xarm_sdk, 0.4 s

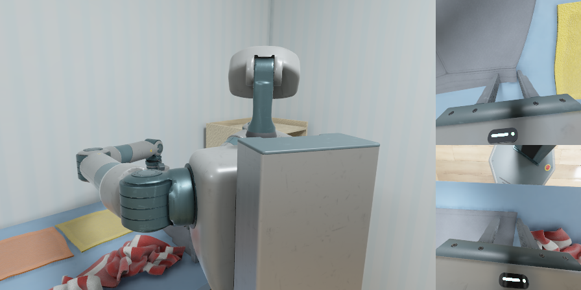R 314 62 14, 1 -3 -100, -36 93 -3, 48. L 752 156 14, 2 -3 -100, -41 91 -4, 50. Base. Camera -526 284 563, 93 -30 -22, -30 -95 1
right.set_servo_cartesian([313.7, 62.0, 14.1, -178.3, 0.1, -158.7])
right.set_gripper_position(316)
left.set_servo_cartesian([752.0, 155.7, 14.2, -177.9, 0.1, -156.0])
left.set_gripper_position(332)
base.move(0.0, 0.0, 0.0)

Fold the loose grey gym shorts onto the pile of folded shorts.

right.set_servo_cartesian([314.7, 57.4, 11.9, -178.2, 0.1, -158.7])
right.set_gripper_position(222)
left.set_servo_cartesian([753.8, 152.1, 12.0, -177.8, 0.0, -156.0])
left.set_gripper_position(222)
base.move(-0.2, 0.1, 0.0)
